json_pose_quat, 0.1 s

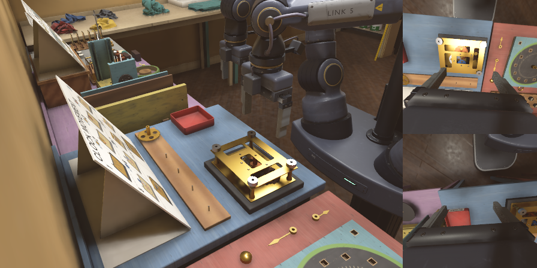R 317 -314 148, 0 0 -100, 0 100 0, 110. L 446 -16 195, 0 0 -100, 0 100 0, 110. Base. Camera 835 442 553, -38 -74 -55, -87 48 -5
{"right": {"position": [0.317, -0.314, 0.148], "rotation": [0.001, 0.000, -1.000, -0.001], "gripper": 0.110}, "left": {"position": [0.446, -0.016, 0.195], "rotation": [0.001, 0.000, -1.000, -0.001], "gripper": 0.110}, "base": [0.000, 0.000, 0.000]}

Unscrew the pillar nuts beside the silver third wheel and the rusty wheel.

{"right": {"position": [0.326, -0.306, 0.148], "rotation": [0.002, -0.078, -0.997, -0.001], "gripper": 0.070}, "left": {"position": [0.443, -0.014, 0.195], "rotation": [0.002, -0.078, -0.997, -0.001], "gripper": 0.070}}
